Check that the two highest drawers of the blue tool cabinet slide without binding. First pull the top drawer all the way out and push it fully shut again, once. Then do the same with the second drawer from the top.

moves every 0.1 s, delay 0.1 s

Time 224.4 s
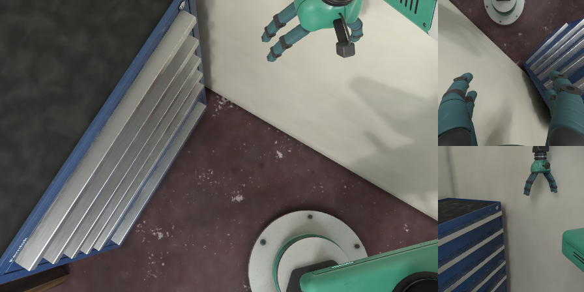C580 R542664328500600500403500476126t518426647i518574647m482574647r482426647e567569264

hold
R500501500
R500505500e500505500
R500511500e500511500
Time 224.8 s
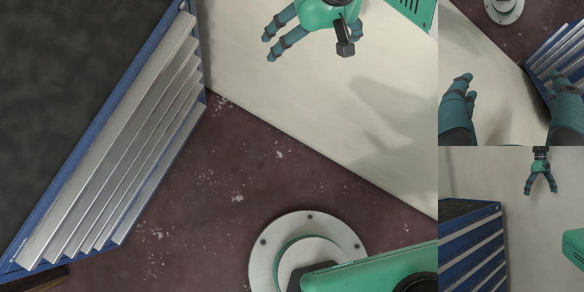C580 R542665328500600500403500476126t518426647i518574647m482574647r482426647e567569264

R500517500e500518500
R500521500e500522500
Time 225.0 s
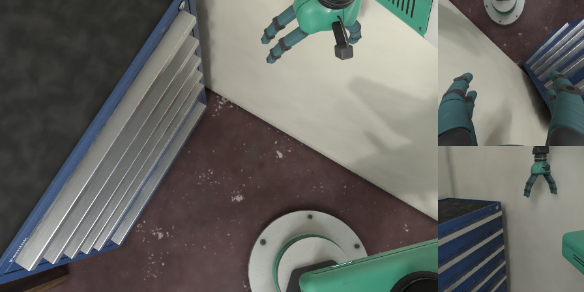C580 R542667328500600500403500476126t518426647i518574647m482574647r482426647e567571264

R500526500e500524501
R500529500e499525502
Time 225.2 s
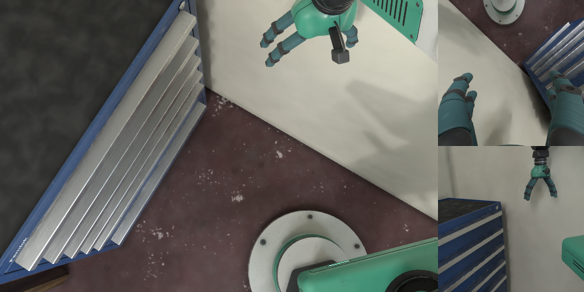C580 R542673328500600500403500476126t518426647i518574647m482574647r482426647e567577265

R500527500e500524501
R500526500e500524501
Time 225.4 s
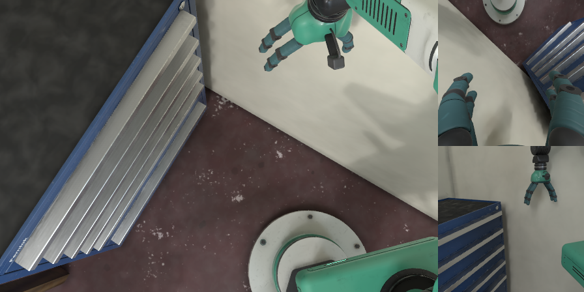C580 R542678328500600500403500476126t518426647i518574647m482574647r482426647e567580265

R500522500e500523500
R500523500e500523500
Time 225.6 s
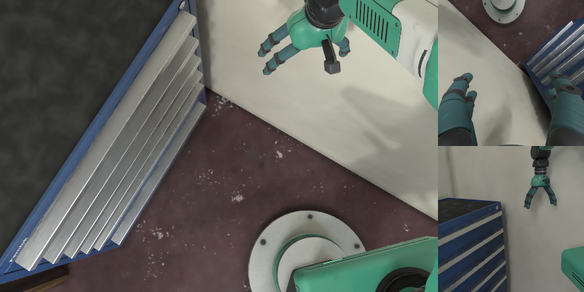C580 R542682328500600500403500476126t518426647i518574647m482574647r482426647e567584265

R500523500e500523500
R500523500e500523500
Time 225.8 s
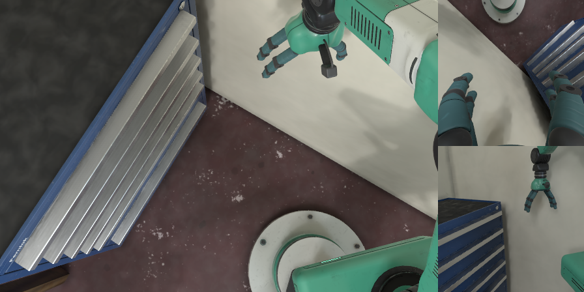C580 R542687328500600500403500476126t518426647i518574647m482574647r482426647e567589265

R500523500e500523500
R500522500e500523500
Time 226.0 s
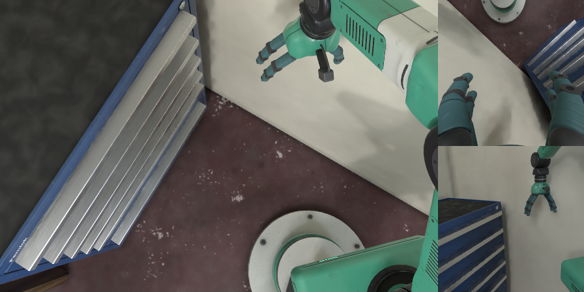C580 R542692328500600500403500476126t518426647i518574647m482574647r482426647e567595265

R500523500e500523500
R500522500e500522500
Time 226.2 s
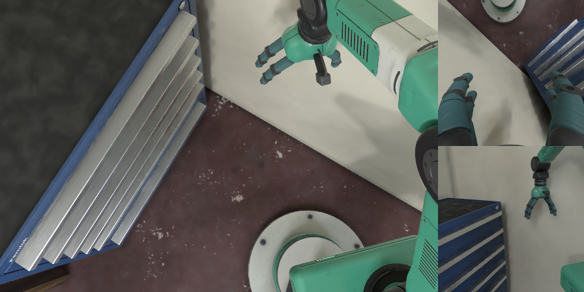C580 R542697328500600500403500476126t518426647i518574647m482574647r482426647e567600265

R500521500e500522499
R500523500e500523500
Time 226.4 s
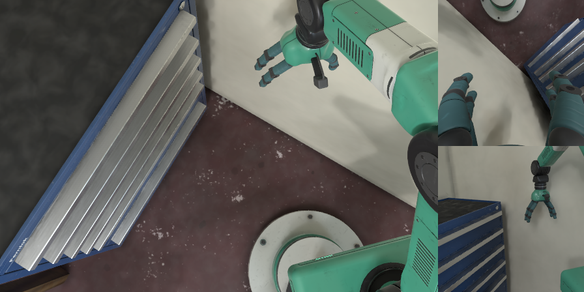C580 R542700328500600500403500476126t518426647i518574647m482574647r482426647e567602265

R500523500e500523500
R500523500e500523500
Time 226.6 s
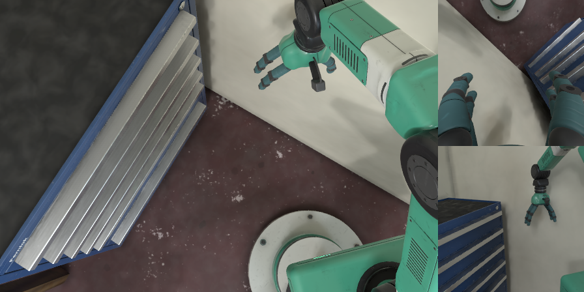C580 R542706328500600500403500476126t518426647i518574647m482574647r482426647e567609265

R500522500e500523499
R500522500e500523500
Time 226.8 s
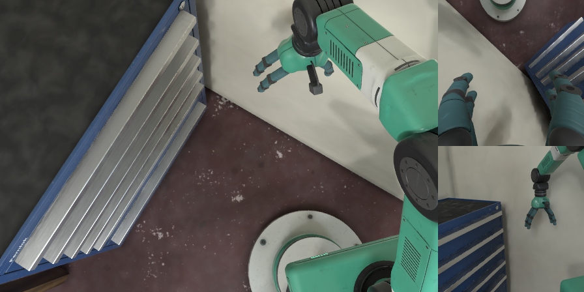C580 R542710328500600500403500476126t518426647i518574647m482574647r482426647e567613265

R500522500e500522500
R500522500e500522500
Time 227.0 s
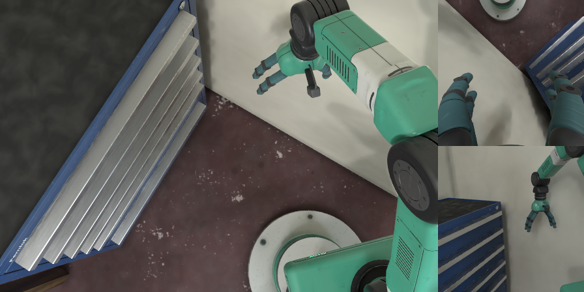C580 R542713328500600500403500476126t518426647i518574647m482574647r482426647e567615265

R500520500e500522499
R500515500e501520498
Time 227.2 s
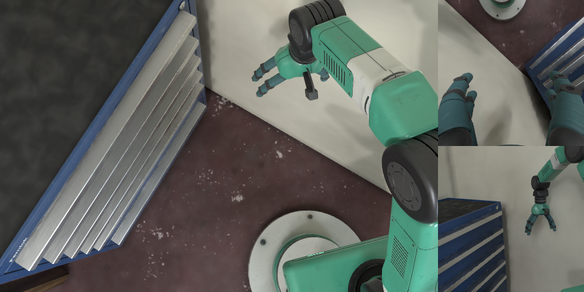C580 R542718328500600500403500476126t518426647i518574647m482574647r482426647e567622265

R500509500e501514498
R500504500
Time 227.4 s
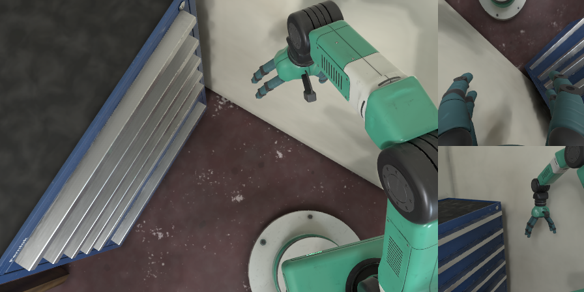C580 R542720328500600500403500476126t518426647i518574647m482574647r482426647e567625264

hold
hold
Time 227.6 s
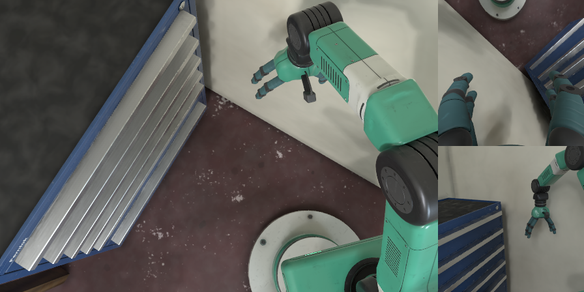C580 R542720328500600500403500476126t518426647i518574647m482574647r482426647e567625264

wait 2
R496498499504501501500t500502500i500498500m500498500r500502500
R491495498509503502500t500512500i500488500m500488500r500512500
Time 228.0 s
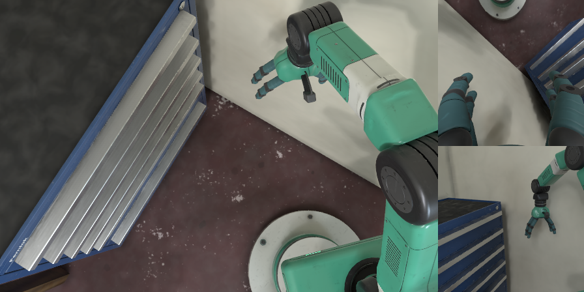C580 R542721328500600500403500476126t518426647i518574647m482574647r482426647e567625264

R485491497514504503500
R481489497517505505500t500510499i500489499m500489499r500511499
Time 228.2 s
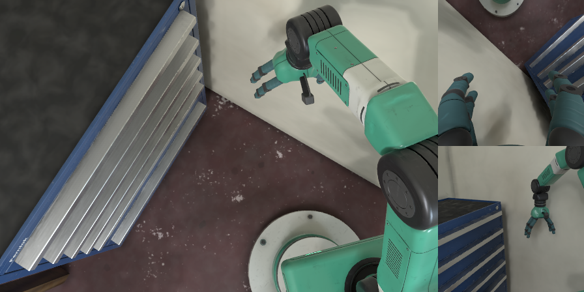C580 R541720328499600505403500477124t518430647i518570647m482570647r482430647e567624262

R479488497518506507500t500507499i500490499m500490499r500510499
R479488497518506509500t500506500i500489500m500489500r500511500
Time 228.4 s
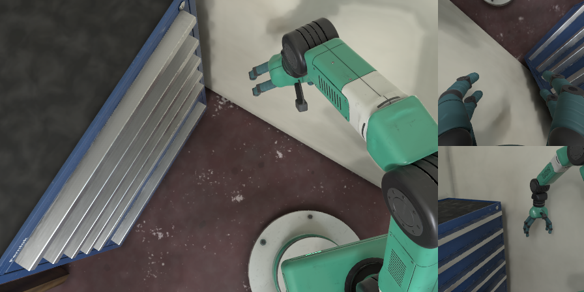C580 R537718327497599516402500481107t518438647i518561647m482561647r482439647e567621257

R480488498517506511500t500506500i500488500m500488500r500512500
R480489498516505512500t500506500i500487500m500487500r500513500
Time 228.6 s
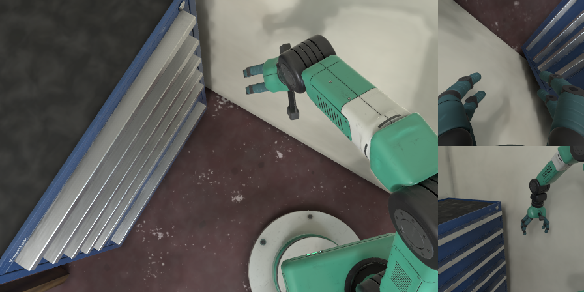C580 R533715327492596528401497484097t518442646i518555646m482555646r482445646e568618251

R480489498515505514500t500507500i500488500m500488500r500512500
R480490498514505515500t500508500i500488500m500488500r500512500
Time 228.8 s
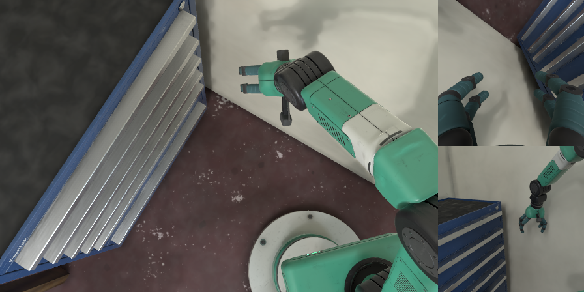C580 R529713327486591538401490487086t518446646i518548647m482548647r482452647e569616247

R481490499512505517500t500509500i500489500m500489500r500511500
R481491499511504518500t500509500i500495500m500495500r500505500
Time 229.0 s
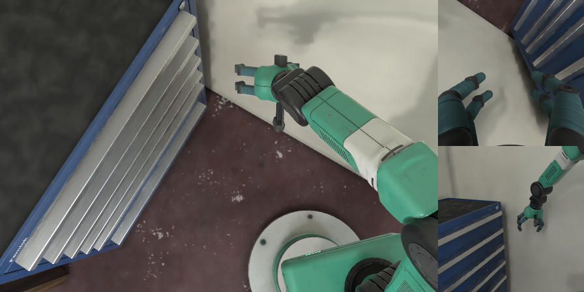C580 R524710327477584549403479490072t518451646i518540647m482540647r482460647e570614242

R483492501509504517500t500509500i500495500m500495500r500505500
R484493501507503516500t500511500
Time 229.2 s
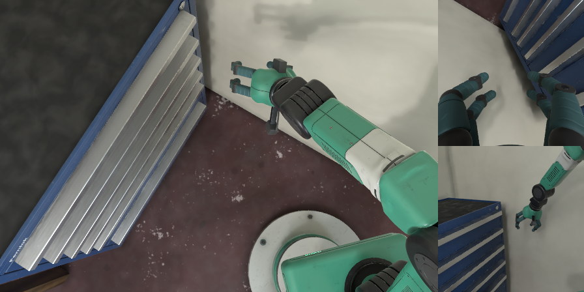C580 R520708327468577556406468491062t518457646i518536647m482536647r482464647e570613241

R484493501506502517500t500506499i500488498m500488498r500512498
R483493500505502519500t500504500i500499500m500499500r500501500
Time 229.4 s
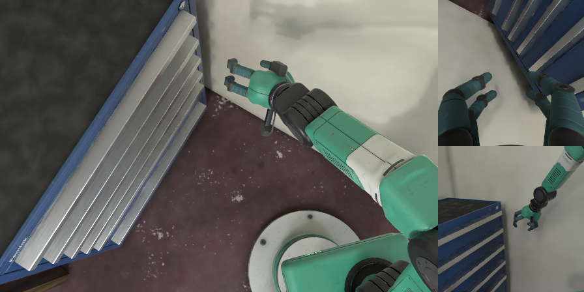C580 R517707328462571560409459491054t518463646i518534647m482534647r482466647e570613241

R483494500504501520500t500508499i500489498m500489498r500511498
R483494501503501520500t500502501i500504501m500504501r500496501
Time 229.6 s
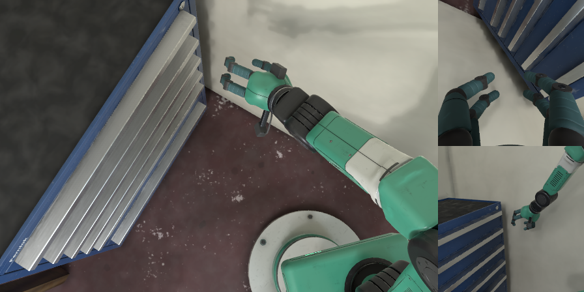C580 R513705328454563563415448491048t518465646i518529646m482529646r482471646e570614241

R484494502502501521500
R484495503500500522500
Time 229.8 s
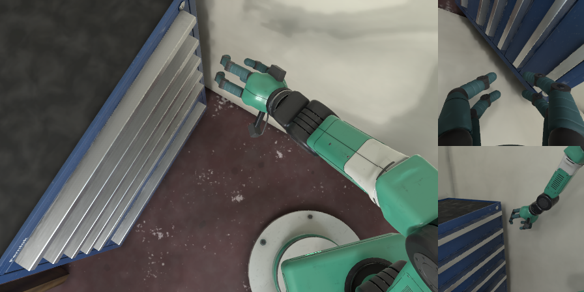C580 R510704328447555564423437490043t518469646i518528646m482528646r482472646e569614243

R485495504499499522500t500499500
R485496504498499521500
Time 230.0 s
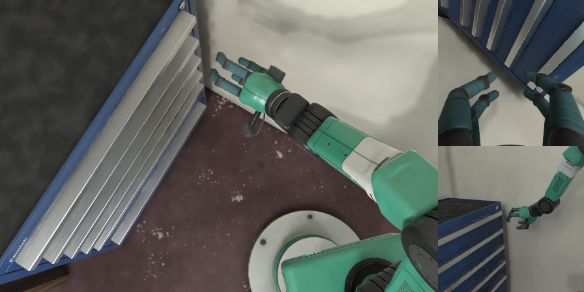C580 R506702328439547564433426490048t518467647i518532647m482532647r482468647e569616246

R485496504498499521500i500501500m500501500r500499500
R486496504497498520500
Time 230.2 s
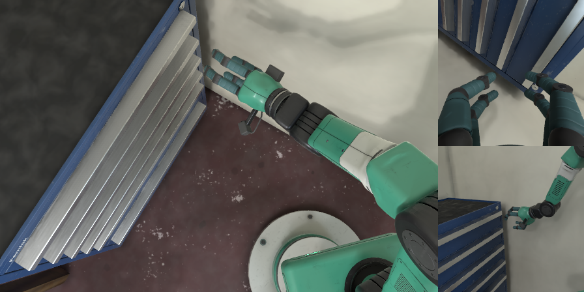C580 R504701329434541563441420491049t518467647i518532647m482532647r482468647e568616248

R487497505497497520500
R486497505496496521500
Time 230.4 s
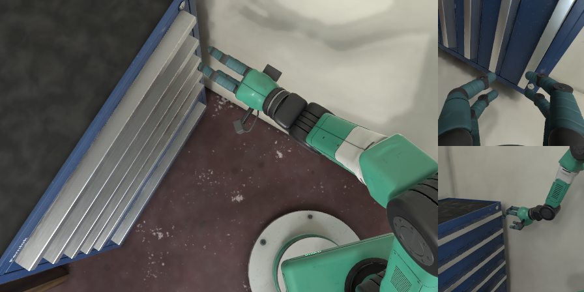C580 R500700330427531561455411492049t518467647i518533647m482533647r482467647e566620254

R486499505496495521500
R487499506495495520500
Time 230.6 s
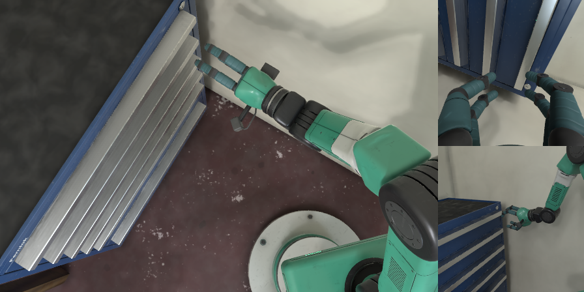C580 R498700330423524559465407493050t518467647i518533647m482533647r482467647e565621256

R488499506496495518500
R488500506496495517500
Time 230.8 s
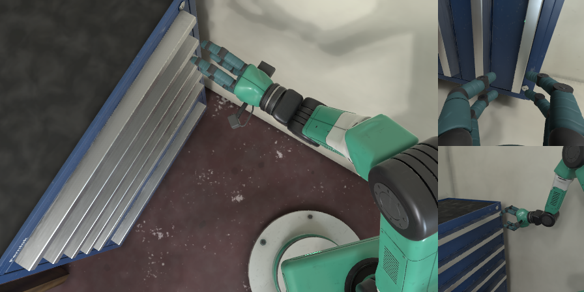C580 R495699332419516556478402496050t518467647i518533647m482533647r482467647e564624261

R490501505497495514500
R493501505498496510500
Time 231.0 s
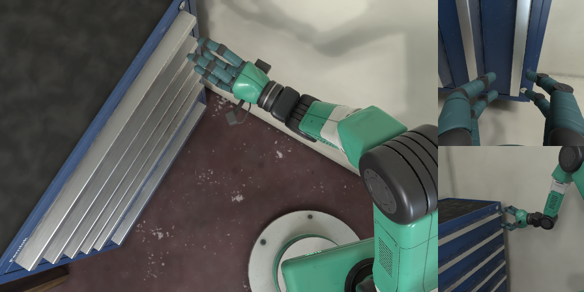C580 R493699333416508553490401498050t518467647i518533647m482533647r482467647e562628266

R495500503499498506500
R498500502499499503500
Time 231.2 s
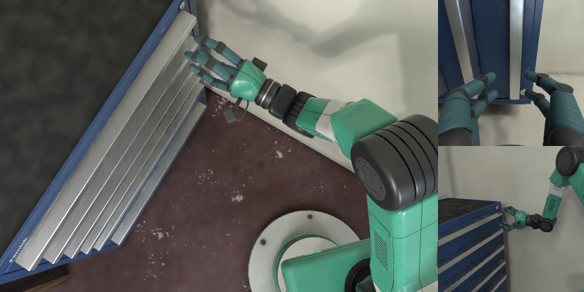C580 R491699333414502550497400500050t518467647i518533647m482533647r482467647e561631269

R499500500
hold
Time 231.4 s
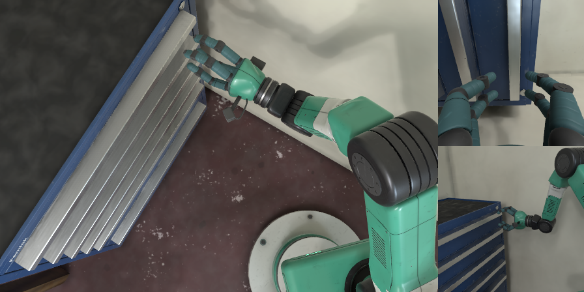C580 R491699334413500550500400501050t518467647i518533647m482533647r482467647e560632270

hold
R490497505501501500500t500505500i500495500m500495500r500505500
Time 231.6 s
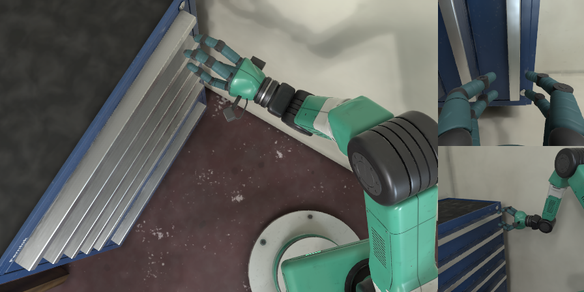C580 R491699334413500550500400501050t518467647i518533647m482533647r482467647e560632270

R481495511501503500500
R476495514t500505500i500495500m500495500r500505500
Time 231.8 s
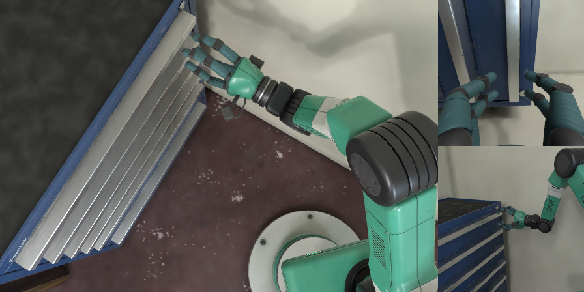C580 R489698335414500550500400500046t518469647i518531647m482531647r482469647e560632270

R480497512t500505500i500495500m500495500r500505500
R486499509t500505500i500495500m500495500r500505500
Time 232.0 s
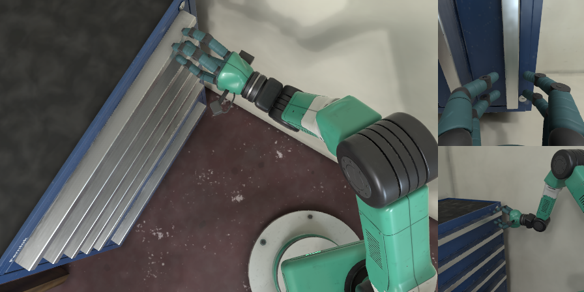C580 R483697338414500552500400500039t518473647i518528647m482528647r482472647e556633270

R490500506t500505500i500495500m500495500r500505500
Rt500505500i500495500m500495500r500505500
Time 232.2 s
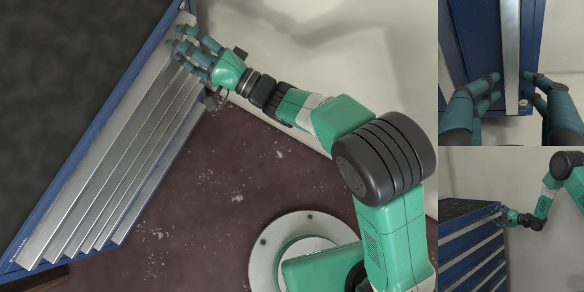C580 R481697340414500552500400500032t518476647i518525647m482525647r482475647e555634270

Rt500505500i500495500m500495500r500505500
R500500500t500505500i500495500m500495500r500505500
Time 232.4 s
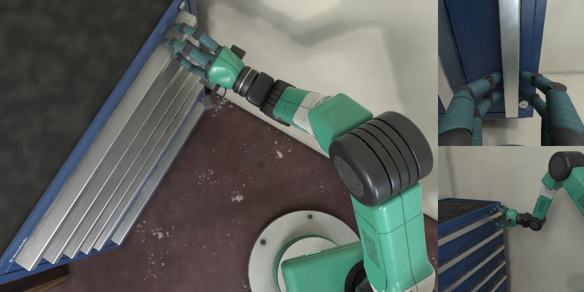C580 R481697340414500552500400500027t518479647i518522647m482522647r482478647e555634271

Rt500505500i500495500m500495500r500505500
Rt500505500i500495500m500495500r500505500
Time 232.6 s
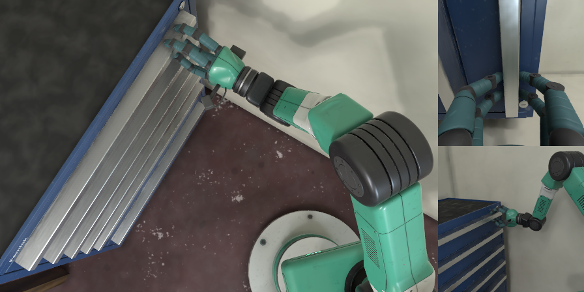C580 R481697340415500552500400500021t518482647i518520647m482519647r482481647e555634270

Rt500505500i500499500m500499500r500505500
Rt500505500r500505500
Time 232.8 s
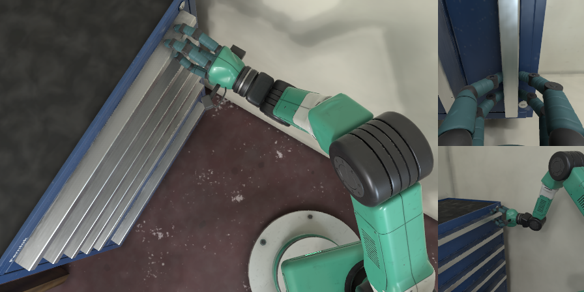C580 R481697340415500552500400500018t518484647i518519647m482518647r482483647e555634270

Rt500505500i500501500r500505500
Rt500499500r500505500
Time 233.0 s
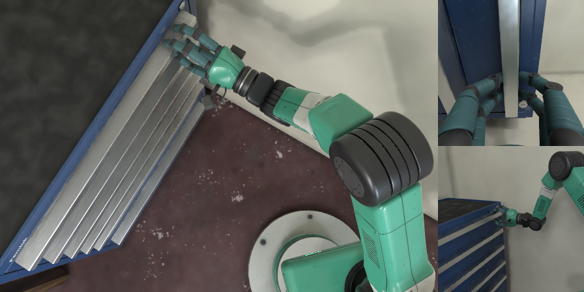C580 R481697340415500552500400500016t518487647i518520647m482519647r482486647e555634270

Rt500499500r500505500
Rr500505500
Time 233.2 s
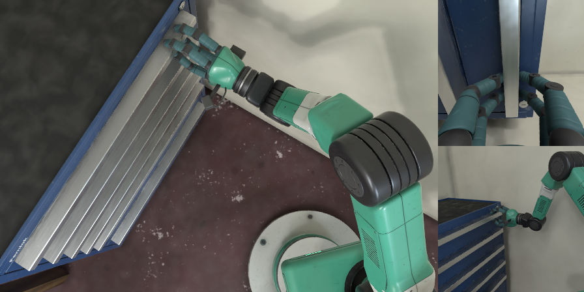C580 R481697340415500552500400500018t518486647i518520647m482520647r482489647e555634270

Rr500505500
Rr500506500
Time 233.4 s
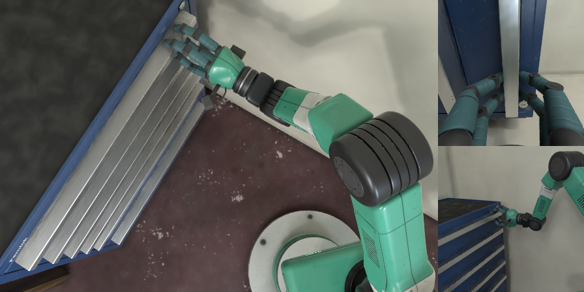C580 R481697340415500552500400500018t518486647i518520647m482520647r482491647e555634270

Rt500512495i500483494m500483494r500515492
Rt500522488i500468484m500468484r500529481
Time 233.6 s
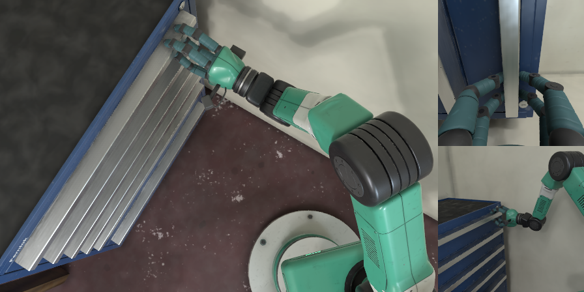C580 R481697340415500552500400500015t518488647i518519647m482519647r482493647e555634271

Rt500529483i500458474m500458474r500538470
Ri500460475m500460475r500535474
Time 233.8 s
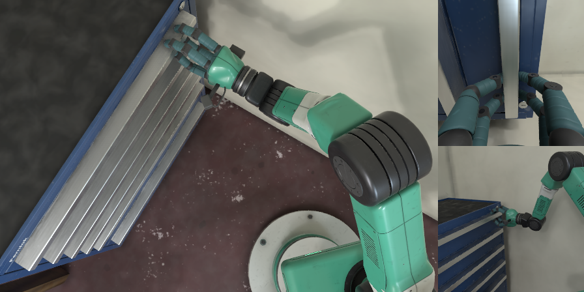C580 R480697340414499552501400499011t518490645i518517646m482516646r482496645e555634271

R505502497i500462477m500462477r500532477
R510503494i500464480m500464480r500529481
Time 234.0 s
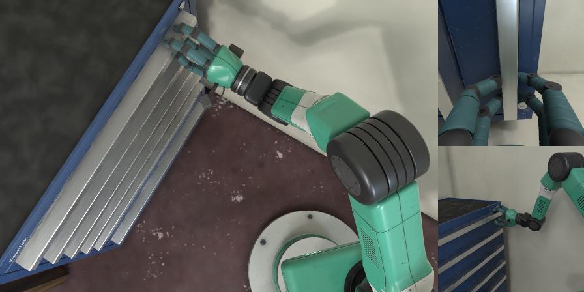C580 R480696340414497552502400498008t518491645i518514644m482514644r482499642e554635271

R516503490
R524502485i500464479m500464479r500531478
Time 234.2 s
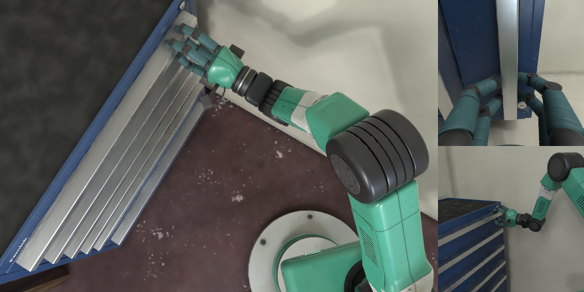C580 R480696340414497552503400498008t518491645i518515644m482514644r482498643e555635271

R535502479497498497500
R543502474497496497500
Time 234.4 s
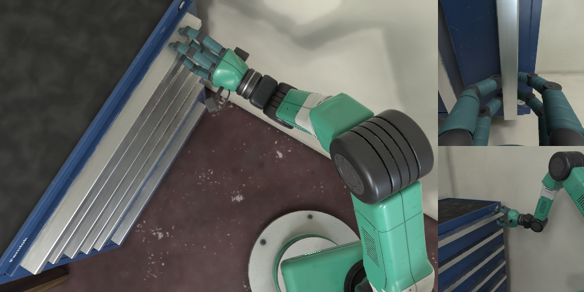C580 R484696338414497552503400498008t518491645i518515644m482514644r482499643e556634271

R546503473497494497500
R548503472498493497500
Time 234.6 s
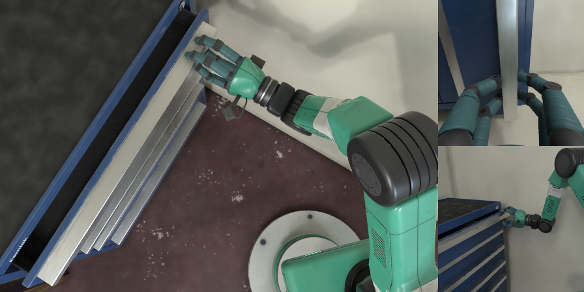C580 R492696333413497549503400498008t518491645i518514644m482514644r482500642e560632270

R552503470498492497500r500529479
R553503469498492497500i500463478r500528480
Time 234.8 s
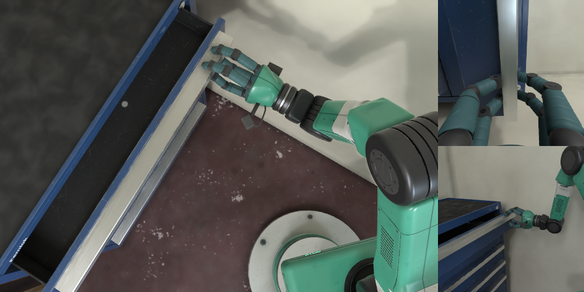C580 R504696326411496545503400498008t519490645i518515645m482514644r482500642e569629270

R553503469497491497500
R553503469497491497500r500527482
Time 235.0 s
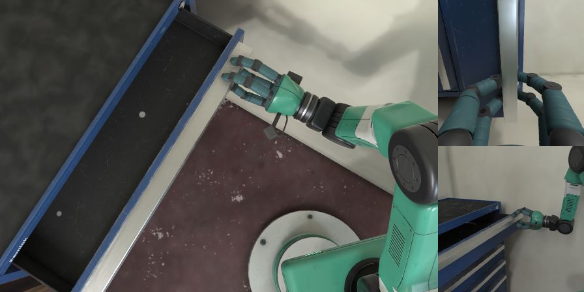C580 R511696322409496542503400498009t519490645i518515645m482514644r482501641e572628270

R552503469498490497500
R552502469498490497500
